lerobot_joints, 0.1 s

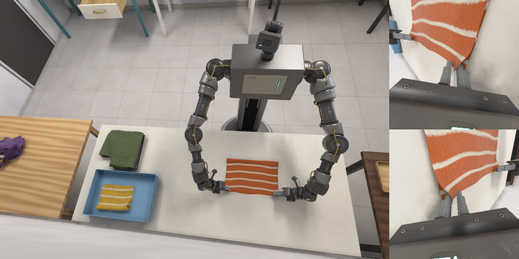R joints 68 20 -104 41 -39 42 119, 627 -155 825, -1 70 -71, -6 71 70, 14. L joints 66 21 -100 44 -39 38 119, 626 147 824, 1 -71 -70, 4 70 -71, 14. Torso joints 820. Base. Camera 879 -155 2270, -41 -16 -90, -13 98 -12
{"right_j1.pos": 67.7, "right_j2.pos": 20.0, "right_j3.pos": -103.9, "right_j4.pos": 41.1, "right_j5.pos": -38.7, "right_j6.pos": 41.8, "right_j7.pos": 118.6, "right_grip.pos": 13, "left_j1.pos": 66.4, "left_j2.pos": 21.4, "left_j3.pos": -100.0, "left_j4.pos": 44.4, "left_j5.pos": -38.7, "left_j6.pos": 37.6, "left_j7.pos": 119.5, "left_grip.pos": 13, "t1.pos": 820.3, "forward.pos": 0.0, "left.pos": 0.0, "turn_left.pos": 0.0}

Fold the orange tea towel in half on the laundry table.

{"right_j1.pos": 67.8, "right_j2.pos": 20.1, "right_j3.pos": -103.6, "right_j4.pos": 41.4, "right_j5.pos": -38.8, "right_j6.pos": 41.5, "right_j7.pos": 118.7, "right_grip.pos": 13, "left_j1.pos": 66.5, "left_j2.pos": 21.5, "left_j3.pos": -99.9, "left_j4.pos": 44.6, "left_j5.pos": -38.8, "left_j6.pos": 37.4, "left_j7.pos": 119.6, "left_grip.pos": 13, "t1.pos": 820.3, "forward.pos": -0.1, "left.pos": 0.0, "turn_left.pos": 0.0}
